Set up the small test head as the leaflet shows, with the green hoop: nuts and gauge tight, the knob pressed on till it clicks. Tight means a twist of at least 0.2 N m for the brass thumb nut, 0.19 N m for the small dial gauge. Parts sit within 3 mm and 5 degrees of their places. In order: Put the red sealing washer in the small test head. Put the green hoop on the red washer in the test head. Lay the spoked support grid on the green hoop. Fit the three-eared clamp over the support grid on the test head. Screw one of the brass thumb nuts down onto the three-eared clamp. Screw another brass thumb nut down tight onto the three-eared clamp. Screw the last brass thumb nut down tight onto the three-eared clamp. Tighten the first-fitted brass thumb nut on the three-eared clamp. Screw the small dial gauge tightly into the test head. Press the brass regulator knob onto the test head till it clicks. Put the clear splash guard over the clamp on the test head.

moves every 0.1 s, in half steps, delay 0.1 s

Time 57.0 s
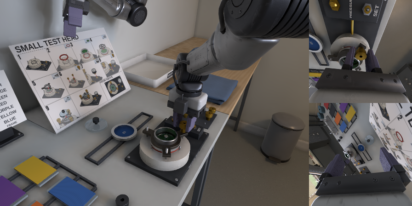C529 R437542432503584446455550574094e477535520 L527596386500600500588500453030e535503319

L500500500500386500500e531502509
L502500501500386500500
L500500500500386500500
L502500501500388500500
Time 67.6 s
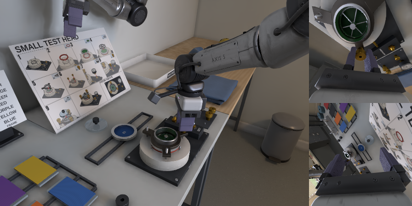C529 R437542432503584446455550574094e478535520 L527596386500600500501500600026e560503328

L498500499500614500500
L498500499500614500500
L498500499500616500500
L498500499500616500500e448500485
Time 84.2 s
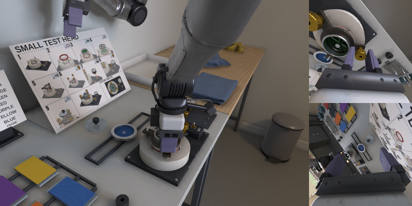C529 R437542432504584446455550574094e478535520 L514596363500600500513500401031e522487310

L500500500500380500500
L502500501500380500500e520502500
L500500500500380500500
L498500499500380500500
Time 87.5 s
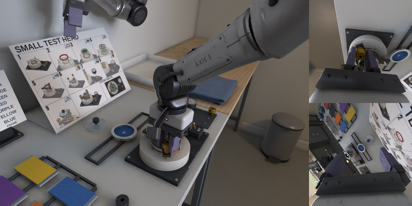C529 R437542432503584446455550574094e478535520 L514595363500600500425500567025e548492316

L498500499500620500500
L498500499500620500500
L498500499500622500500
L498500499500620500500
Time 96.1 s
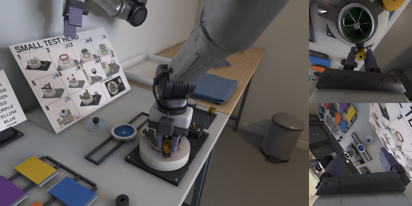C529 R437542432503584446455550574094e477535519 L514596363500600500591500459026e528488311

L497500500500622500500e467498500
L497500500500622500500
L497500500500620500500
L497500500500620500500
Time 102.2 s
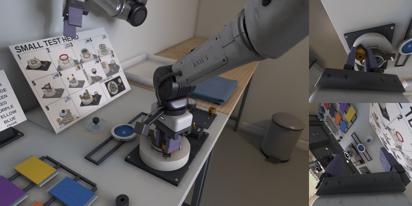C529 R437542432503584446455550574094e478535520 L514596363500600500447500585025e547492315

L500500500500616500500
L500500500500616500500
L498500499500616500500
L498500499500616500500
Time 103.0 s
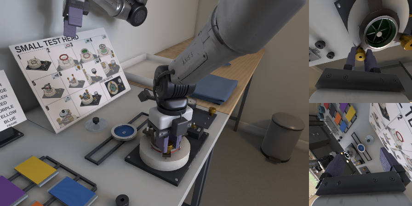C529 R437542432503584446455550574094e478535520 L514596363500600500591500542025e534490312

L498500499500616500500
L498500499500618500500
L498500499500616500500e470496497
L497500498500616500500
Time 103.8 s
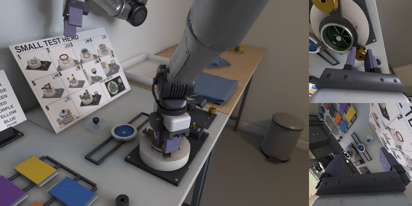C529 R437542432503584446455550574094e478535520 L514596363500600500532500405025e524488310

L497500500500616500500
L497500500500616500500
L497500500500618500500e463496502
L497500500500618500500
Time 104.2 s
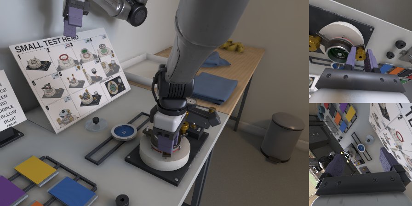C529 R437542432503584446455550574094e478535520 L514596363500600500451500413025e518488310

L499500502500618500500
L499500502500616500500
L500500500500592500500
L500500500500564500500
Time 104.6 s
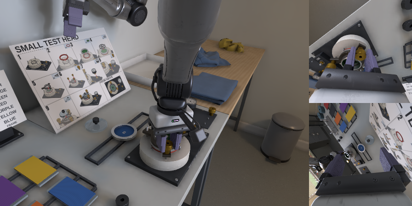C529 R437542432503584446455550574094e478535520 L514596363500600500403500476026e510487311

L500500500500538500500
L500500500500522500500
L500500500500512500500
hold
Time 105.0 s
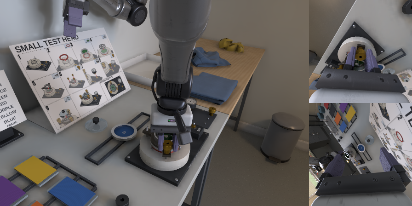C529 R437542432503584446455550574094e478535520 L514596363500600500400500499026e507487312

hold
L499500502500502500510
L499500502500502500508
hold
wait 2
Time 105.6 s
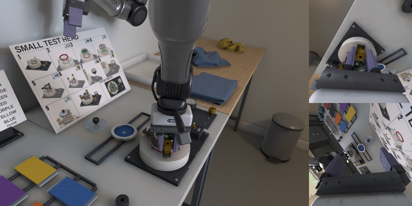C529 R437542432503584446455550574094e478535520 L514596363500600500400500501028e507487312

hold
L501500498
hold
hold
L500484500500472500500
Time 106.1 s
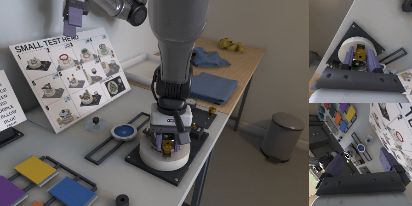C529 R437542432503584446455550574094e478535520 L514596363500600500400500501034e506487312

L502466504500440500505
L512458517500412500500
L522462534500396500500
L532474550500388500500
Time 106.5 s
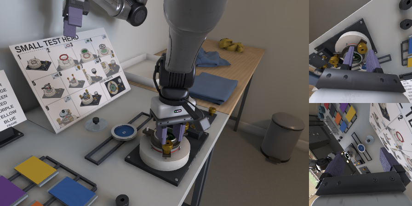C529 R437542432503584446455550574094e478535520 L515590366500600500410500456036e512484310

L536484555500386500500
L536490558500386500500
L536492558500384500500e528542519
L539494558500384500500e530546523
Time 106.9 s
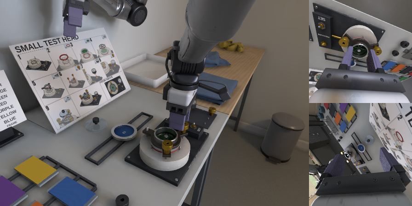C529 R437542432504584446455550574094e478535520 L522586377500600500472500404039e520489311

L538496559500384500500e536546525
L539498558500384500500e544546529
L537498556499386502500
L539500558499386502500
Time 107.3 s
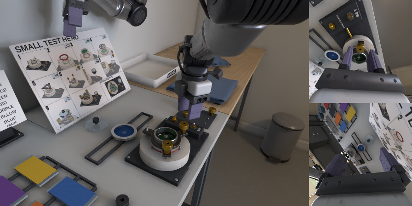C529 R437542432503584446455550574094e477535519 L529585388500600500544500410039e527499316

L538500559500384500500
L538502559502384501500
L539502558500384500500
L539504558500386500500e569532548
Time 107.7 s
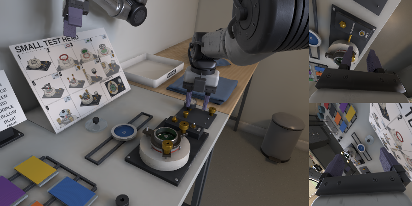C529 R437542432504584446455550574094e478535520 L538585402500600500598500482039e540508325

L539504558500386500500e571528552
L539506558500386500500
L540506559500384500500
L539508558500384500500
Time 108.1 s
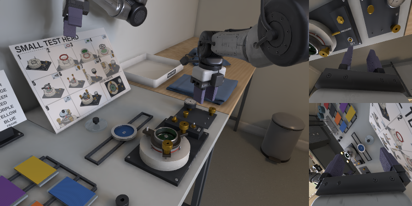C529 R437542432504584446455550574094e477535519 L546586412500600500585500552039e556514335

L536510558502386501500
L536512558502386501500e585496576
L539514558500386500500e582490581
L537518556500384500500e583484586
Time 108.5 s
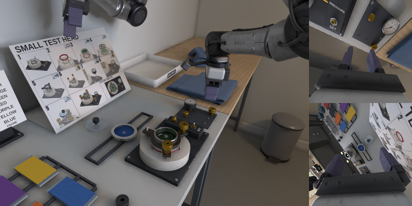C529 R437542432504584446455550574094e477535519 L554589426500600500508500600039e575514350

L536522555500384500500e580476592
L534530551500386500500e571476595
L527538544500394500500e556476591
L516542528500422500500e532488567
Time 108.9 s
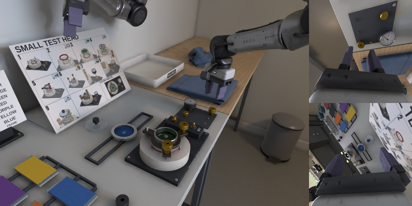C529 R437542432504584446455550574094e477535519 L562595437500600500432500573039e591510370

L507540510500456500500
L500526500499482502500
hold
hold
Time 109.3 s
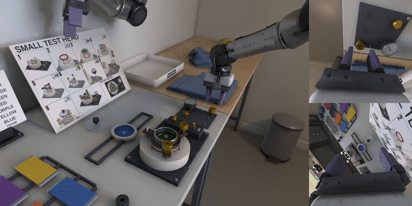C529 R437542432503584446455550574094e478535520 L563601439500600499413500550039e595509380

hold
L500518500
L499536502
L499544502
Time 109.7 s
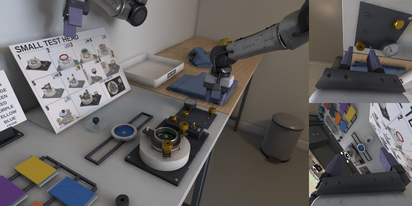C529 R437542432503584446455550574094e478535520 L564602439500600499413500550039e595509380

L500542500
L501534498
L498522499
L500510500
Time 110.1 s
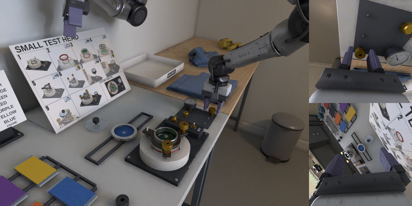C529 R437542432503584446455550574094e478535520 L563611439500600499413500550039e592513383

hold
hold
L500500500500500500476
hold
hold
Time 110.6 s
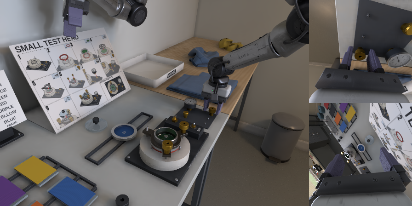C529 R437542432503584446455550574094e478535520 L563612440500600500413500550039e592514384

hold
hold
hold
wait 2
L500474500500498500500e505492486
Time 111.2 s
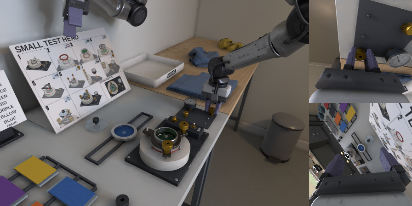C529 R437542432503584446455550574094e478535520 L563612440500600500413500550026e592514384

L497448498500496500500
L482428484502488501500
L463424469502480501500
L445432453500474500500
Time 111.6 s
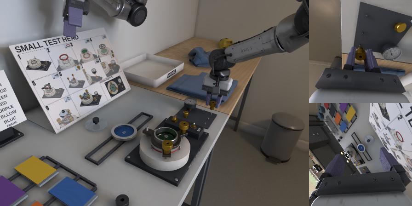C529 R437542432503584446455550574094e478535520 L562603438500600500412500547026e594510380

L431444445498474499500e501486463
L425458440500474500500e491498463
L422466435500474500500e487504465
L422472435500474500500e483508469
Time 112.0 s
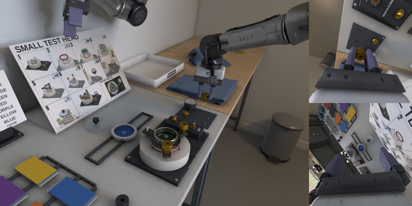C529 R437542432503584446455550574094e478535520 L549591427500600500404500529026e596506372

L422476435499474502500e478512470
L420482433499474502500
L421484432500474500500
L418486432500474500500
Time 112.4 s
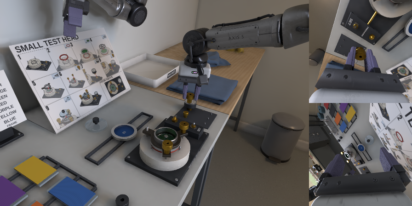C529 R437542432503584446455550574094e477535519 L533586413500600500401500511026e591508366

L420490433500476500500e461524478
L420494433500476500500e457528477
L418496432499474502500e456528481
L420502433499474502500e454530487
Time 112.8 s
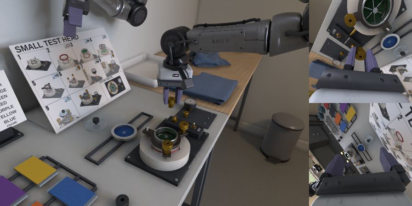C529 R437542432503584446455550574094e477535519 L516583399500600501400500492026e584513361

L426510438500476500500e455530490
L450522459500484500500e466524499
L477532480e481516505
L495524496499498502500e494506505
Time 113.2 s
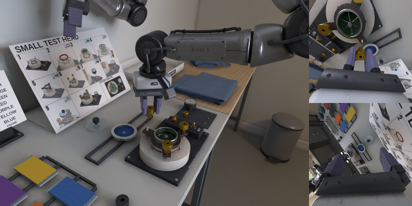C529 R437542432503584446455550574094e478535520 L501586387500600500403500476026e575519359

hold
L500500500500500500500
hold
hold
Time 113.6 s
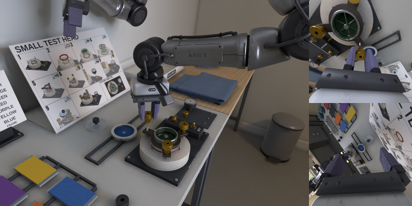C529 R437542432503584446455550574094e478535520 L500589387499600500403499475026e574520360

L502510501
L502522501
L502524501
L500516500
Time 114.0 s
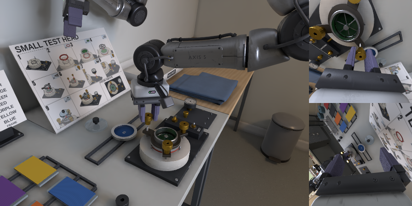C529 R437542432503584446455550574094e478535520 L500591387500600500403500475026e574520360

L500512500
L500510500
L500510500
L500508500
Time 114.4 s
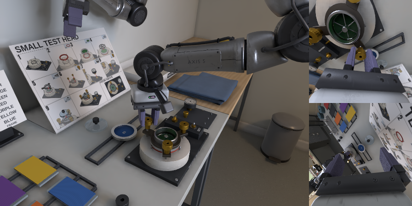C529 R437542432503584446455550574094e478535520 L501594387500600500403500475026e574521361

hold
hold
L499502502500548500500
L499502502500596500500e453482411
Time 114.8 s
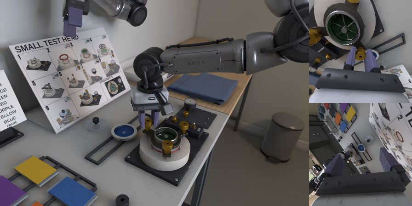C529 R437542432503584446455550574094e478535520 L500595386500600500403500475026e573521361

L500502500500618500500
L500502500500622500500
L500502500500622500500
L500502500500622500500e430476431
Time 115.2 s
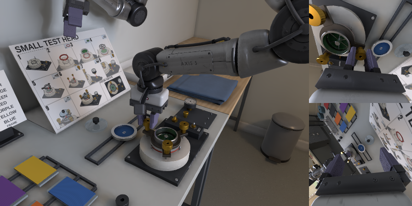C529 R437542432503584446455550574094e478535520 L501595386500600500413500549026e562517343

L500502500500620500500
L500502497500620500500
L500502497499622502500
L500502497499622502500
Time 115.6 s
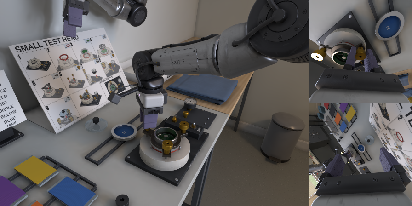C529 R437542432503584446455550574094e478535519 L501595386500600500481500598026e548512331

L498502499500620500500
L498502499500620500500
L498502499499622502500
L497502498499622502500
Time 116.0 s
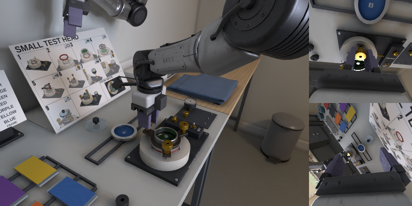C529 R437542432503584446455550574094e478535519 L501595386500600501563500577026e537509325

L497502498500620500500
L497502498499620502500
L496502499499620502500e450488489
L497500500499622502500
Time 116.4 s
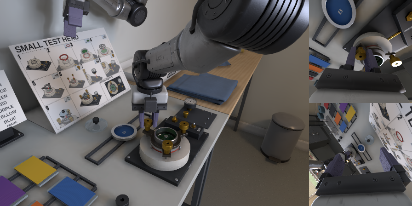C529 R437542432503584446455550574094e478535520 L500595386500600500600500501026e528507322

L497500500499620502500
L497500500500620500500
L497500500500620500500
L497500500500622500500
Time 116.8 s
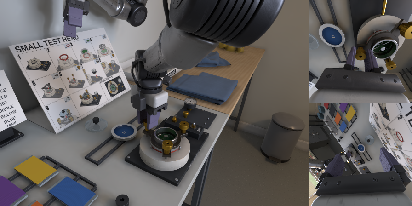C529 R437542432503584446455550574094e478535519 L500595386500600500565500424026e518504320

L497500500502622501500
L499500502502620501500
L499500502500620500500
L499500502500620500500
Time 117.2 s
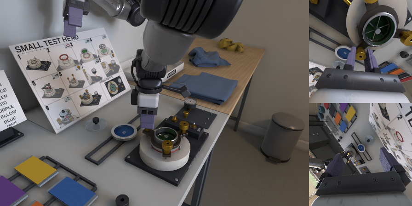C529 R437542432503584446455550574094e478535520 L500595386500600500483500401026e509502320

L499500502502620501500e440486509
L499500502500620500500
L500500503500620500500
L502500501500612500510
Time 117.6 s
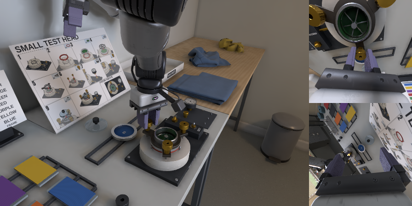C529 R437542432503584446455550574094e478535520 L500595386500600500414500449026e497499322

L500500500500572500505
L500500500500528500500
hold
L499500502500492500500
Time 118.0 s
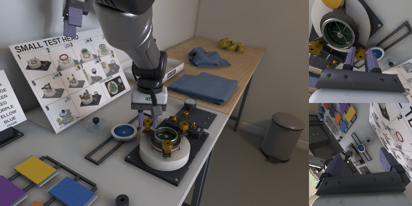C529 R437542432503584446455550574094e478535520 L501595386500600500400500501033e489497324

L499500502500452500500
L500500500500406500500
L503500500500382500500
L500500500500380500500
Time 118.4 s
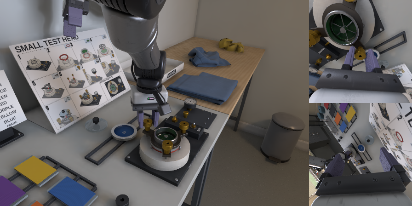C529 R437542432503584446455550574094e478535520 L500595387500600500405500468031e494499323

L497500500502382501500
L498502499500380500500
L501502498500380500500
L500500500500380500500
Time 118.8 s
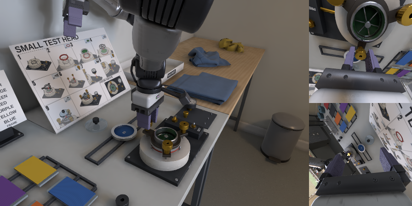C529 R437542432504584446455550574094e478535520 L500595387500600500463500407031e506501320

L500498500499380502500
L500500500499380502500
L500500500500380500500
L500500497500380500500
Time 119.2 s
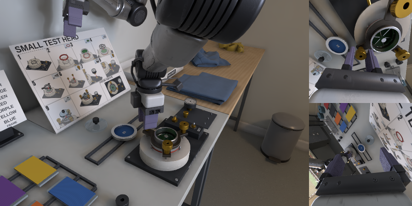C529 R437542432504584446455550574094e478535520 L500595387500600500548500412031e516504320

L501500498500380500500
L502500501500380500500
L500500500500380500500
L500500500499380502500
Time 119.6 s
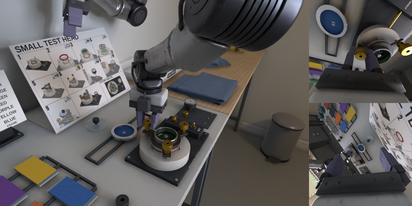C529 R437542432504584446455550574094e478535520 L500595386500600500598500480031e525506322

L500500500499380502500
L502500501502380501500
L500500500502380501500e543512516
L500500500500380500500
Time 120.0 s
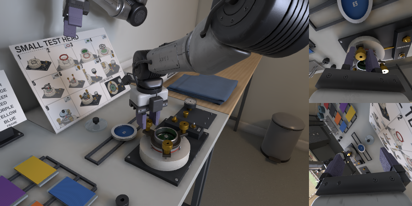C529 R437542432504584446455550574094e478535520 L500595386500600500578500562031e535509324

L500500503500380500500
L502502501500380500500
L502502501500380500500
L500500500500380500500
